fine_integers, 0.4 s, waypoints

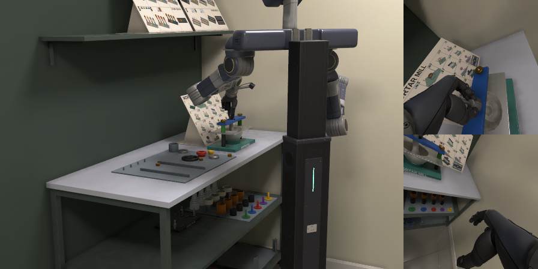R 354 -399 151, 0 0 -100, 100 0 0, 84, tips 15 -3 124, 23 96 125, 7 96 125, -10 40 66, -22 39 60. L 603 -3 164, 2 0 -100, -97 26 -2, 15, tips 14 -29 124, 23 -57 126, 5 -61 125, -10 -43 56, -22 -42 51. Base. Camera -1967 1197 644, 91 -36 -20, -37 -93 -1
35412,-39851,15149,22237,22188,5,8390,1527,-254,12421,2339,9648,12528,660,9625,12521,-1001,4036,6561,-2157,3867,5970,60303,-325,16443,-19064,24770,-220,1494,1401,-2897,12442,2319,-5677,12551,542,-6105,12540,-1004,-4302,5579,-2181,-4166,5074,0,0,0

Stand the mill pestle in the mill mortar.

35447,-39835,15145,22232,22185,-10,8413,1507,-311,12428,2344,9708,12530,652,9609,12528,-1007,4039,6561,-2133,3864,5977,60251,-292,16979,-19073,24767,-190,3503,1451,-1710,12435,2317,-7291,12538,542,-7500,12533,-1004,-4102,5829,-2131,-3966,5274,9,15,3
